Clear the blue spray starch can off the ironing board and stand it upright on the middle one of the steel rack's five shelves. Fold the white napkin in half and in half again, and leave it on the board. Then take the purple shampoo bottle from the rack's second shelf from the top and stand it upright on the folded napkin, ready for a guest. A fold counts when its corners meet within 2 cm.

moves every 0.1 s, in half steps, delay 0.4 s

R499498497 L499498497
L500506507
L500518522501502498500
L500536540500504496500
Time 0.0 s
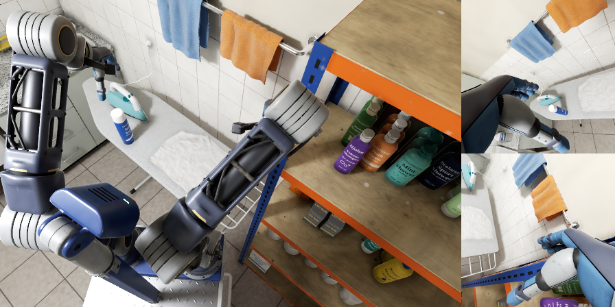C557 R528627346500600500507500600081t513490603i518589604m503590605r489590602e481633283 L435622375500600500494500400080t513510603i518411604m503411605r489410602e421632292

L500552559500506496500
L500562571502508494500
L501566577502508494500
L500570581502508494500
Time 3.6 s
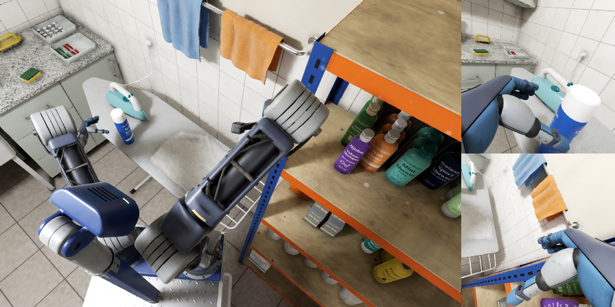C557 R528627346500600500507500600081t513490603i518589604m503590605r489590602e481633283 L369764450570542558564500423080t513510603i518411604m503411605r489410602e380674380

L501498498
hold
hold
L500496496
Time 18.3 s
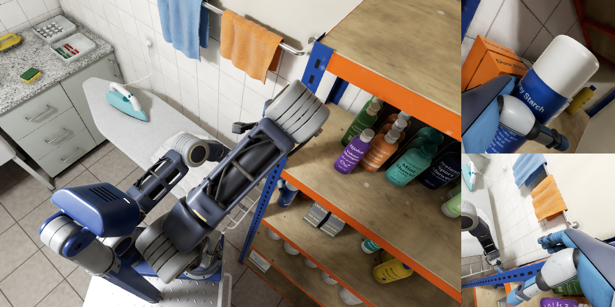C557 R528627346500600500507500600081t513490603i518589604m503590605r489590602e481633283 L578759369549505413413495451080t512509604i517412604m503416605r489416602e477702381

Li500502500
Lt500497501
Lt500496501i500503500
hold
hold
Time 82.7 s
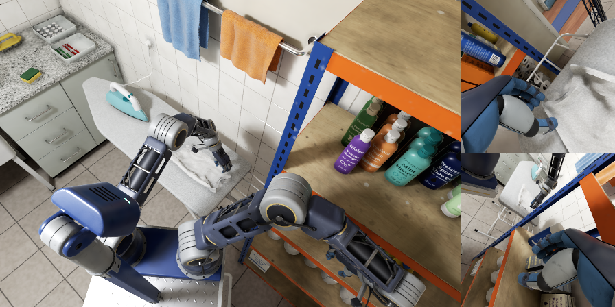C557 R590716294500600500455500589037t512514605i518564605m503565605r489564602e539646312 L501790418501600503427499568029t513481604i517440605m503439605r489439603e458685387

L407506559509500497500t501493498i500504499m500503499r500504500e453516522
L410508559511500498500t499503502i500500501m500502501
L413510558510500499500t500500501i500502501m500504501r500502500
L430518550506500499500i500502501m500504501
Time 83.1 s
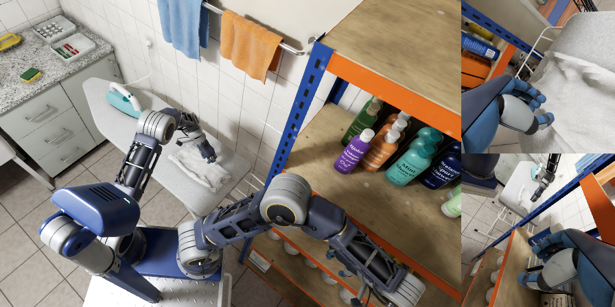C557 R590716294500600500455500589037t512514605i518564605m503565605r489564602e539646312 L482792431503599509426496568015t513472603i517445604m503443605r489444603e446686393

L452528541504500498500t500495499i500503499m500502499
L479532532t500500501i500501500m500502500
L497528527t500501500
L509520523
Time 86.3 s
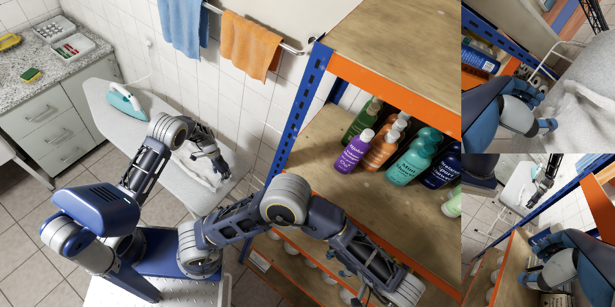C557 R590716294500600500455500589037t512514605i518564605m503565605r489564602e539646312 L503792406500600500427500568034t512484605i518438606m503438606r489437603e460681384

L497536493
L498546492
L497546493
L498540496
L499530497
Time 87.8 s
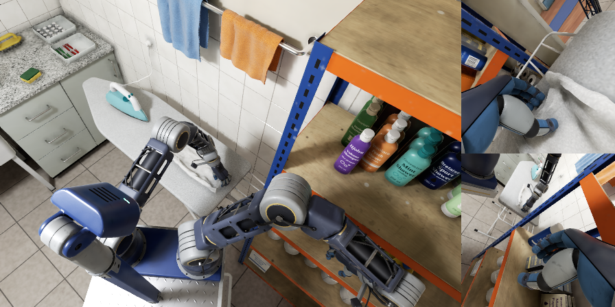C557 R590716294500600500455500589037t512514605i518564605m503565605r489564602e539646312 L503805405500600500427500568034t513484604i518438606m504438605r489438602e461691388

Lt500494500i500510499m500505500r500505500
Lt500494500m500505500r500505500
Lt500494500i500507500m500506500r500505500
Lt500496500i500506500m500506500r500505500
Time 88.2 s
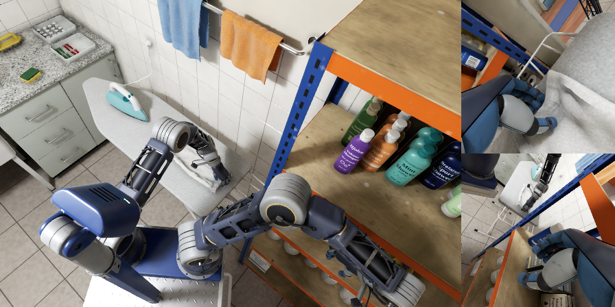C557 R590716294500600500455500589037t512514605i518564605m503565605r489564602e539646312 L504805405501600500427500568025t512481605i518441606m504446605r489447602e461691388

Lt500499500i500506500m500506500r500505500
Li500507499m500506499r500505500
Li500507498m500506499r500505500
Li500506498m500505499r500505500
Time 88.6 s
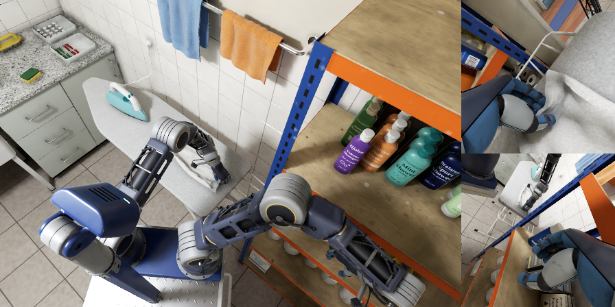C557 R590716294500600500455500589037t512514605i518564605m503565605r489564602e539646312 L503805405500600501426499568012t513477605i518451606m504453606r489453602e461691388

Lm500503500
hold
hold
hold
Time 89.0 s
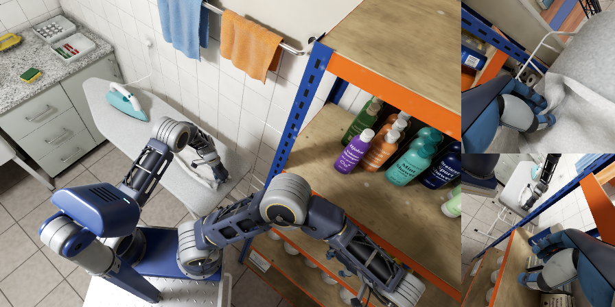C557 R590716294500600500455500589037t512514605i518564605m503565605r489564602e539646312 L503805405500600501426499568005t513477605i518459605m503460605r489459602e461691388

Li500499501
Lt501483496i499503499m500503498
Lt503471489i498510495m501507496
Lt504463482i498516491m501510494
Lt504467483
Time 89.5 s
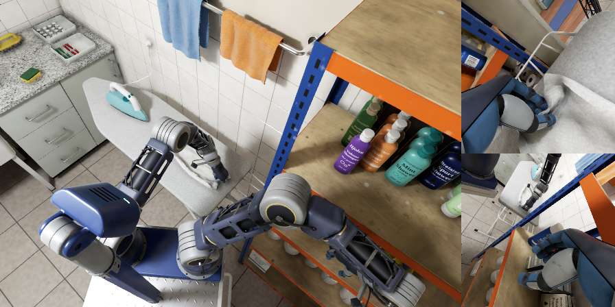C557 R590716294500600500455500589037t512514605i518564605m503565605r489564602e539646312 L503805405500600501426499568004t513478605i518461604m503461605r489461602e461690388

Lt504468484
Li498517491
hold
Lt504468484
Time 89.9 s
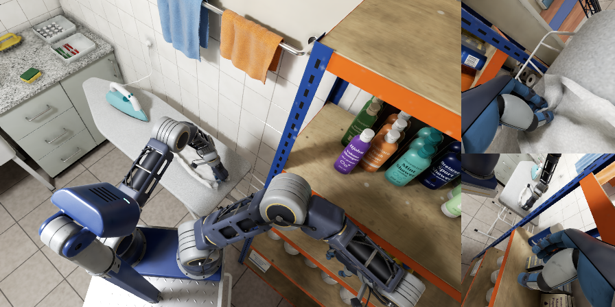C557 R590716294500600500455500589037t512514605i518564605m503565605r489564602e539646312 L503805405500600501426499568000t513471604i517460605m503463604r489462602e461691388

L498504496i498518490
L494494498
L489482502
L485470509
L481460514e493474493
L475456520
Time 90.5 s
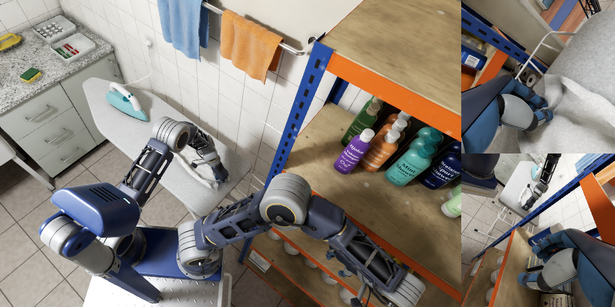C557 R590716294500600500455500589037t512514605i518564605m503565605r489564602e539646312 L503805405500600500427500568000t513471604i517460605m504462605r489462602e461690388

L469454525
L464456529
L467456529
L466454531
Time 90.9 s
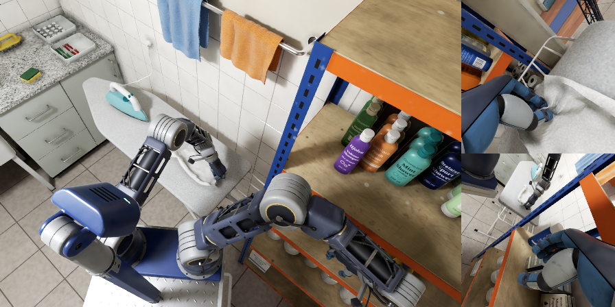C557 R590716294500600500455500589037t512514605i518564605m503565605r489564602e539646312 L499797409500600500427500568000t513471604i517460605m504462605r489462602e459685387

L464456529
L466456531
L466458531
L473466523
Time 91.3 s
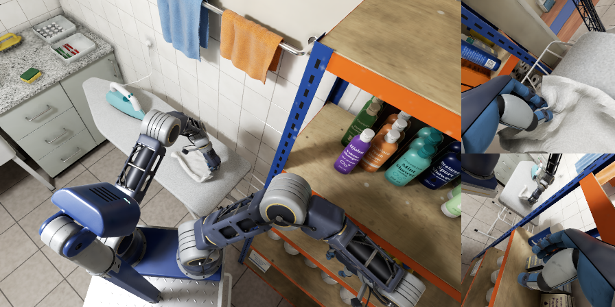C557 R590716294500600500455500589037t512514605i518564605m503565605r489564602e539646312 L492788415500600500427500568000t513471604i517460605m504462605r489462602e453680387

L479476518
L488486507e501498498
hold
hold
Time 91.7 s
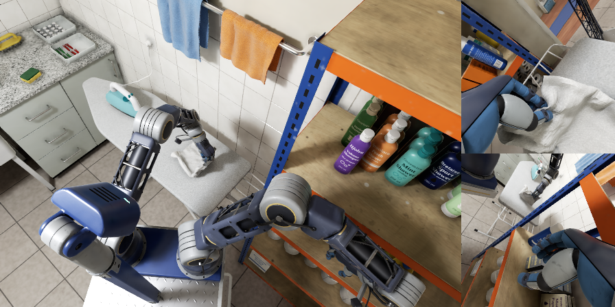C557 R590716294500600500455500589037t512514605i518564605m503565605r489564602e539646312 L485779422500600500427500568000t513471604i517460605m504462605r489462602e449677387

L498500499
hold
hold
hold
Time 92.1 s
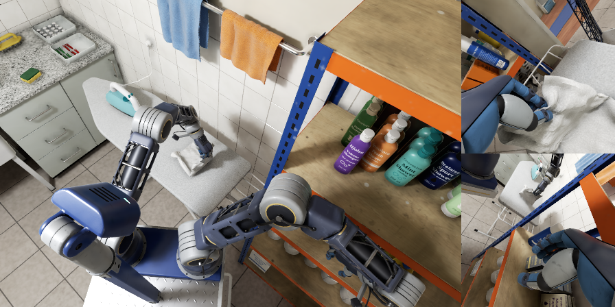C557 R590716294500600500455500589037t512514605i518564605m503565605r489564602e539646312 L484778423500600500427500568000t513471604i517460605m504462605r489462602e449676386

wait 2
L490508508500502500500
L480520520
L467530533500504500500
L460536541500504500500
L460540541500504500500
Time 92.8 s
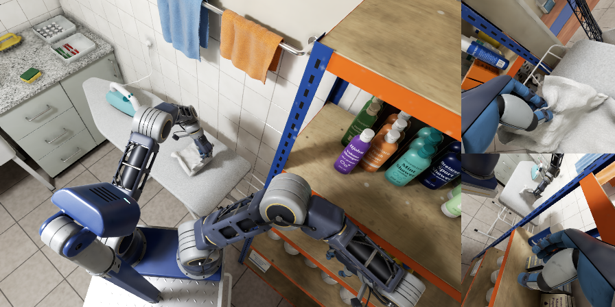C557 R590716294500600500455500589037t512514605i518564605m503565605r489564602e539646312 L483779424500600500427500568000t513471604i517460605m504462605r489462602e449677387

L463542536500504500500
L465540532500504500500
L469538530
L472536525503502499500t504468483
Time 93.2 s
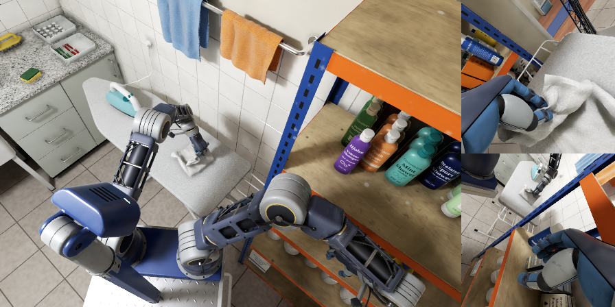C557 R590716294500600500455500589037t512514605i518564605m503565605r489564602e539646312 L476787432500600500429500570000t513471604i517460605m504462605r489462602e445687393

L476536523503502499500
L478530519500502500500
L483524515500502500500
L489514510
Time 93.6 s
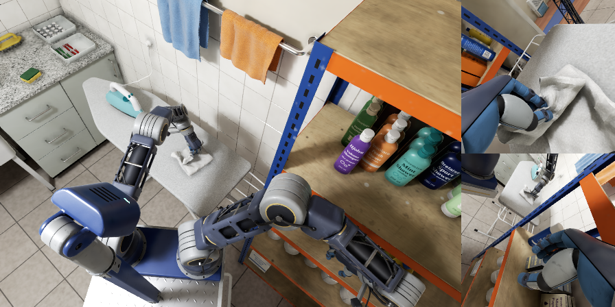C557 R590716294500600500455500589037t512514605i518564605m503565605r489564602e539646312 L469795439500600500430500572000t513471604i517460605m504462605r489462602e442698398

hold
hold
hold
hold
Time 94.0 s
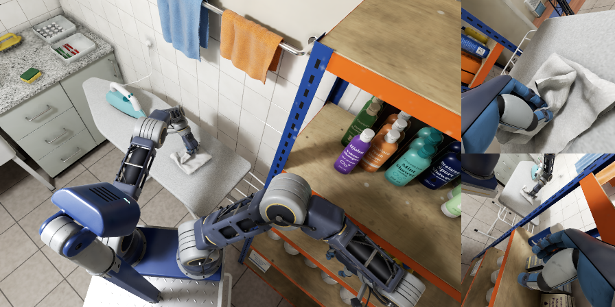C557 R590716294500600500455500589037t512514605i518564605m503565605r489564602e539646312 L466801443500600500431500573000t513471604i517460605m504462605r489462602e440706400

L503492492498500496500
L508486488494500491500
L511482483489500488500
L512486481488500485500
L509496487485500483500
L503508492483500482500
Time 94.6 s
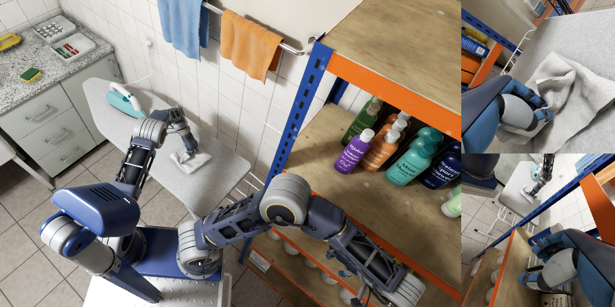C557 R590716294500600500455500589037t512514605i518564605m503565605r489564602e539646312 L466800442502600499431502573000t513471604i517460605m504462605r489462602e439705400

L500512496488500485500
L498510496493500488500
hold
hold
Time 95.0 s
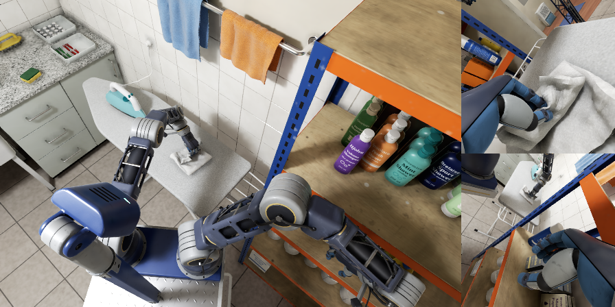C557 R590716294500600500455500589037t512514605i518564605m503565605r489564602e539646312 L469799439513598489433517572000t513471604i517460605m504462605r489462602e435711402

L500498500500500500500
hold
hold
L499494497
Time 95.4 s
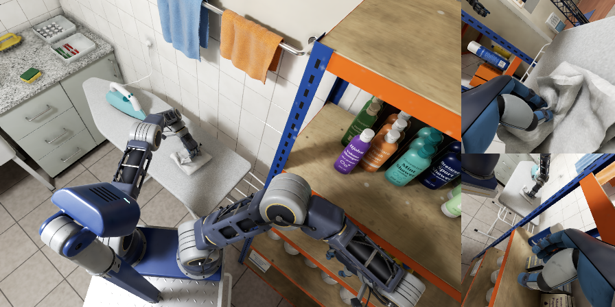C557 R590716294500600500455500589037t512514605i518564605m503565605r489564602e539646312 L469801439520597484434525571000t513470604i517460605m504462605r489462602e433715402

L504480493e511480498
L509464489
L516452482
L521448478
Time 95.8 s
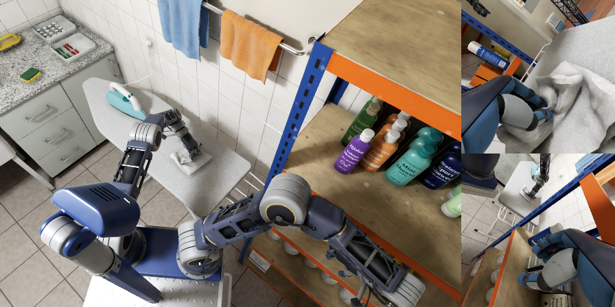C557 R590716294500600500455500589037t512514605i518564605m503565605r489564602e539646312 L469801439520597484434526571000t513470604i517460605m504462605r489462602e433715402

L529452469
L533458464
L531466467
L521476475
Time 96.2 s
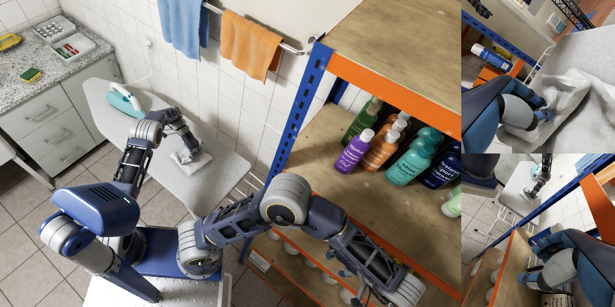C557 R590716294500600500455500589037t512514605i518564605m503565605r489564602e539646312 L472793436520597484434525571000t513470604i517460605m504462605r489462602e436704401

L504496491
L487514509
L475528520
L473534523
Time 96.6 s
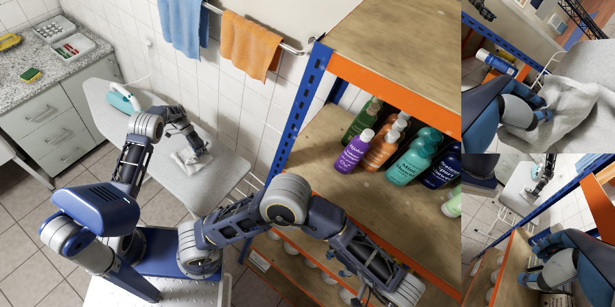C557 R590716294500600500455500589037t512514605i518564605m503565605r489564602e539646312 L478785430520597484434525571000t513470604i517460605m504462605r489462602e439694398

L473536523
L474534522
L475532520
L476530518
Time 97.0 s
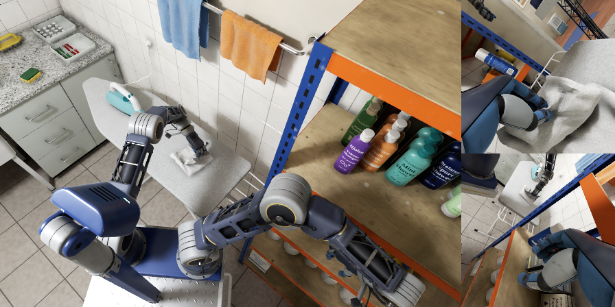C557 R590716294500600500455500589037t512514605i518564605m503565605r489564602e539646312 L476789432520597484434525571000t513470604i517460605m504462605r489462602e437701400

L480526516
L485522512
hold
L497502501
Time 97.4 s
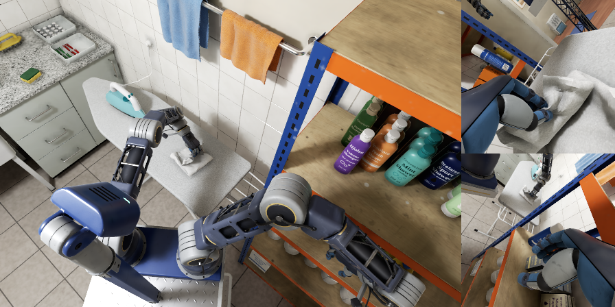C557 R590716294500600500455500589037t512514605i518564605m503565605r489564602e539646312 L470797437520597484434526571000t513470604i517460605m504462605r489462602e434711402

hold
hold
Lt504469484i498518490
Lt503476490i499511495m500503497r500496500
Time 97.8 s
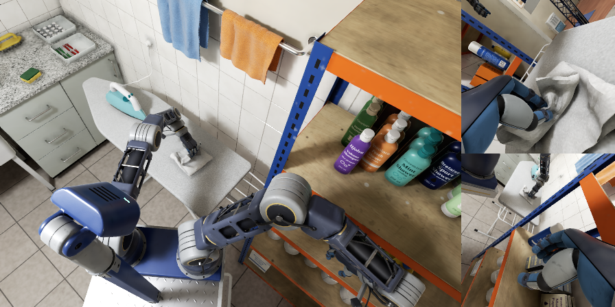C557 R590716294500600500455500589037t512514605i518564605m503565605r489564602e539646312 L468800439520597484434525571000t513470604i517460605m504462605r489462602e433716402

L499498497t501493498i500496500m499491500r499490501
Lt500505501i500486501m500485501r499484500
Lt500508501i500483501m500486500r500488500
Lt500510501i500488499m500489500r501492499
Lt500505500i500496499m500495500
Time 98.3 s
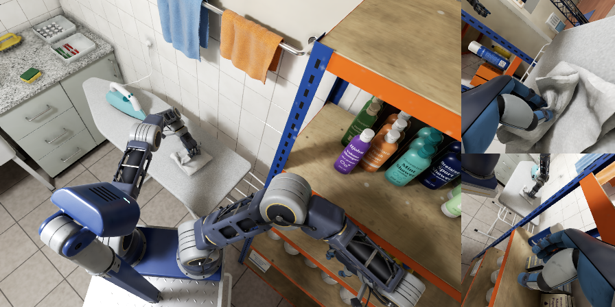C557 R590716294500600500455500589037t512514605i518564605m503565605r489564602e539646312 L468801440520597484434525571000t513469604i518458605m503459605r489458602e433716402

Lt500501500i500501500
hold
L494500501502500504500i500501500
L491502503506500509500
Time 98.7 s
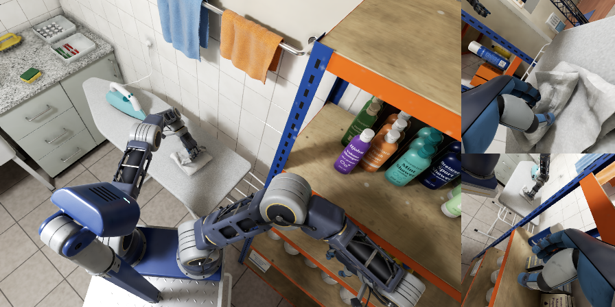C557 R590716294500600500455500589037t512514605i518564605m503565605r489564602e539646312 L468801440520597484434525571020t513477604i518443605m503444605r489445602e433716402

L486504510511500512500
L480502516514500516500
L475500520517500518500e519480496
L475494520517500518500e519476496
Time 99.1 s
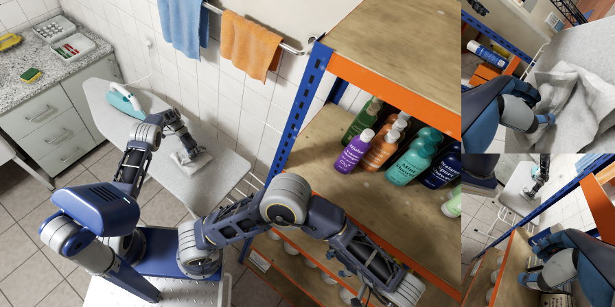C557 R590716294500600500455500589037t512514605i518564605m503565605r489564602e539646312 L467801440517598485433522571019t513477605i518445605m503444605r489444602e433715402

L479474518512500515500
L482454510506500509500
L489440502504500505500
L494434498
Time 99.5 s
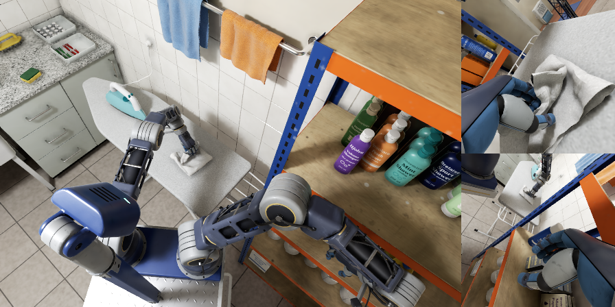C557 R590716294500600500455500589037t512514605i518564605m503565605r489564602e539646312 L462801445504600497432505573019t513477605i518445605m503444605r489444602e437711401

L498444496
L498462496
L498480496
hold
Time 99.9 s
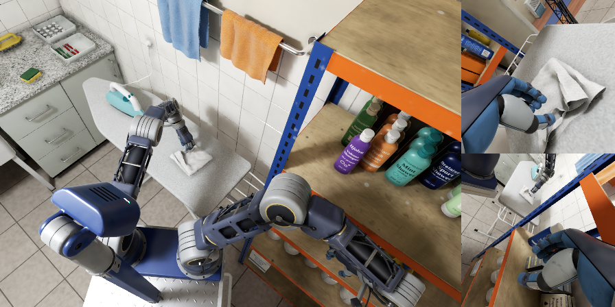C557 R590716294500600500455500589037t512514605i518564605m503565605r489564602e539646312 L459790447500600500431499573019t513477605i518445605m503444605r489444602e437700399

L498498499
hold
L500500500t500498500
L511506502t500499500i500501500m500501500
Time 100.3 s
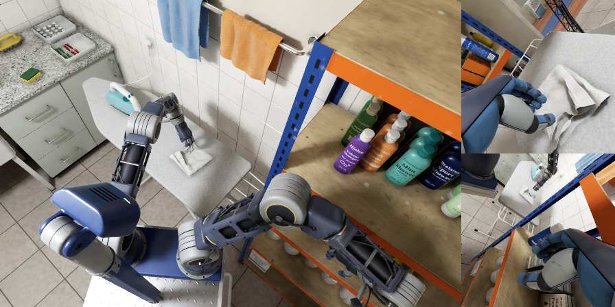C557 R590716294500600500455500589037t512514605i518564605m503565605r489564602e539646312 L459785446500600500431500573019t513477605i518445605m503444605r489444602e436696399

L522512507i499500500r500501500
L534522510t500495499i500503500m500502500
L542528515t500499500i500502500m500502500r500502500
L547530516t500493498i500504499m500502499
L544528516t500501500i500499500m500501500r500502500
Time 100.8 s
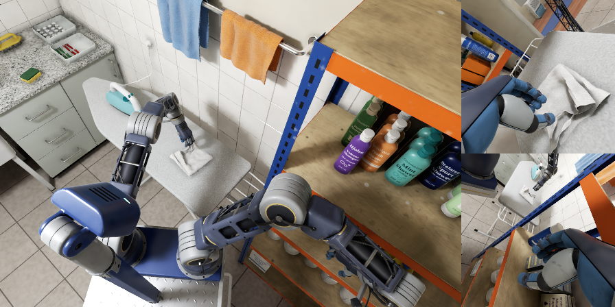C557 R590716294500600500455500589037t512514605i518564605m503565605r489564602e539646312 L461786447500600500432500573018t513475605i518445605m503445605r489444602e437699399

L536522514t500496499i500502500m500501500
L528516508t501492497i500505498m500503499
Lt501484494i500510497m500505498
L503500499t499505502i500498501m500500501
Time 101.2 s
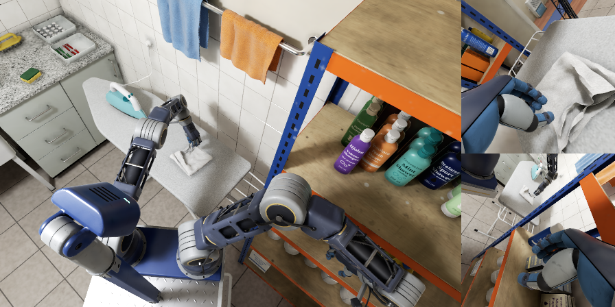C557 R590716294500600500455500589037t512514605i518564605m503565605r489564602e539646312 L470792451500600500432500573011t513471604i518448605m503447605r489446602e441712400

Lm500498501
hold
L497500498
L485504497
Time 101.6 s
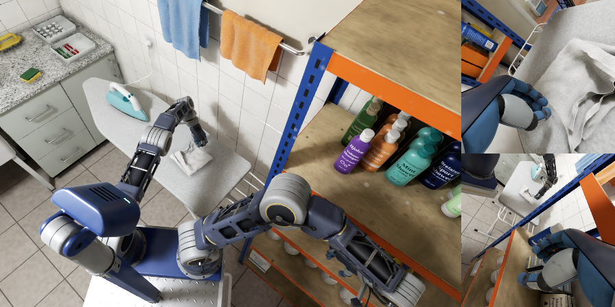C557 R590716294500600500455500589037t512514605i518564605m503565605r489564602e539646312 L475795452500600500432500573000t514462601i518453603m503450604r489447602e443719400

L472508496
L462512497
L463518495
L474522495
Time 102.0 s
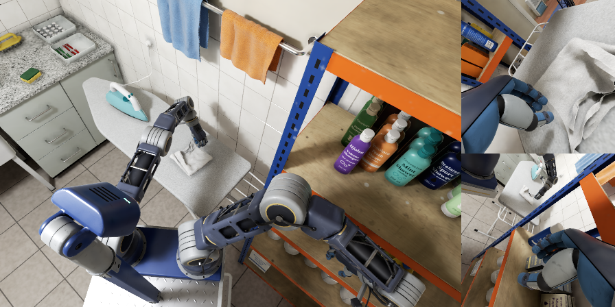C557 R590716294500600500455500589037t512514605i518564605m503565605r489564602e539646312 L475796453500600500432500573012t512473605i518448605m503448605r489447602e442719401

L489526495
L498524496
L498522496
L500512493
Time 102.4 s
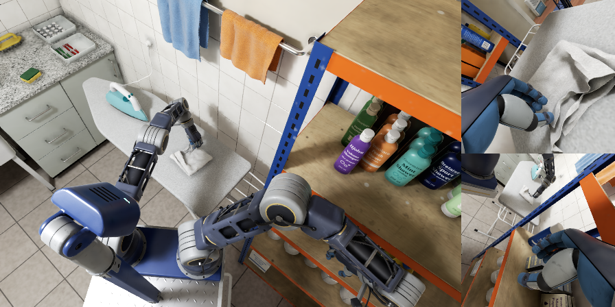C557 R590716294500600500455500589037t512514605i518564605m503565605r489564602e539646312 L467799452500600500431500573013t512473605i518448605m503448605r489447602e439719401

L501502487
L503502481
L501502479
L501502479t502499499e513482499
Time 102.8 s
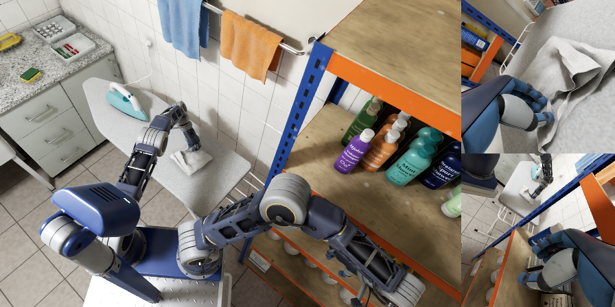C557 R590716294500600500455500589037t512514605i518564605m503565605r489564602e539646312 L467804452500600500431500573013t512473605i518448605m503448605r489447602e439722401

L502502482
hold
L500500493t502499500
hold
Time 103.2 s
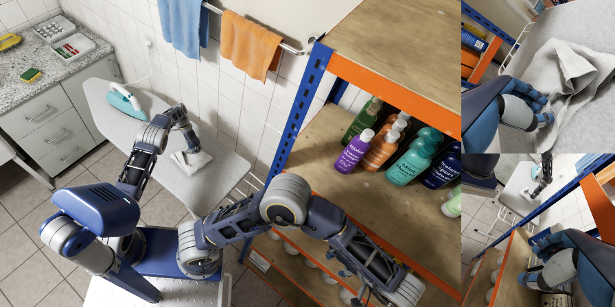C557 R590716294500600500455500589037t512514605i518564605m503565605r489564602e539646312 L467804449500600501431499573014t511474605i518448605m503448605r489447602e440716401

Lt501499500
Li500498500
Lm500499501
hold
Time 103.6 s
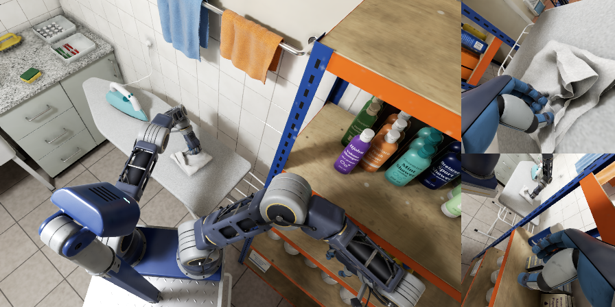C557 R590716294500600500455500589037t512514605i518564605m503565605r489564602e539646312 L467805447500600500431500573012t513474604i517449605m503448605r489447602e441715401

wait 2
L502490497i501499501
L506476499t500499501
L515464503t499500500
L521460504i499501500
L521462504
L515470503m500501499
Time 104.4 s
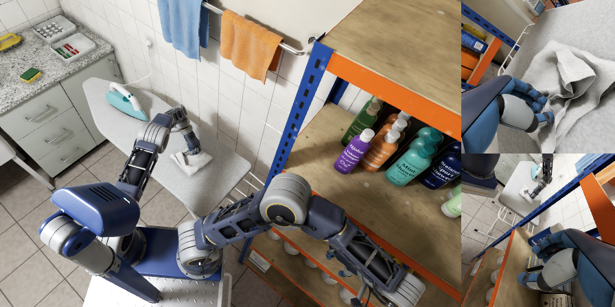C557 R590716294500600500455500589037t512514605i518564605m503565605r489564602e539646312 L468803447500600500431500573013t513473604i518447606m503447606r489447602e441713401

L508482503
hold
hold
hold
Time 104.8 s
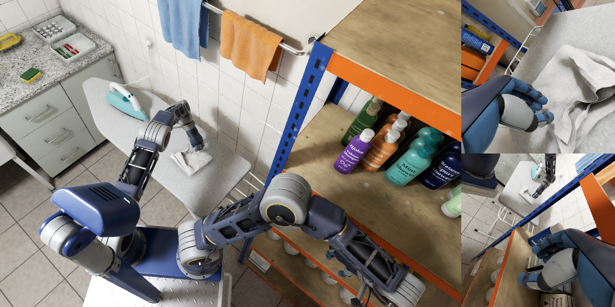C557 R590716294500600500455500589037t512514605i518564605m503565605r489564602e539646312 L472796448500600500431500573013t513473604i517447606m503447606r489447602e443710400

L494500498499494497500
L488500500499486497500
L483502501498478496500
L480504501496472495500
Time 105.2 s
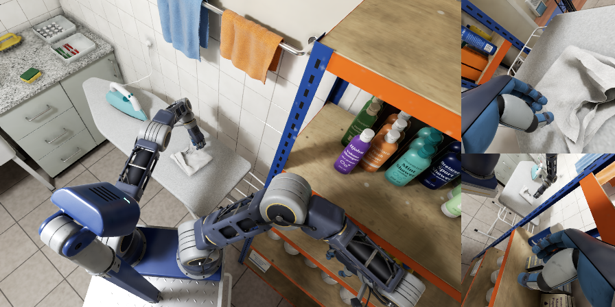C557 R590716294500600500455500589037t512514605i518564605m503565605r489564602e539646312 L473795449500600500431500573013t513473604i517447606m503448605r489447602e443710400

L476506501497466493500
L473506502497464493500
L473504502496464495500
L476506501496464495500
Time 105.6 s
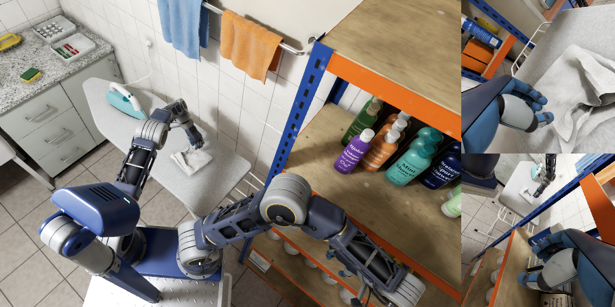C557 R590716294500600500455500589037t512514605i518564605m503565605r489564602e539646312 L470796449503600498421503562013t513473604i517447606m503448605r489447602e439707400

L477506502499468494500
L480510501498476496500e484494499
L488518500499486497500
L497526498
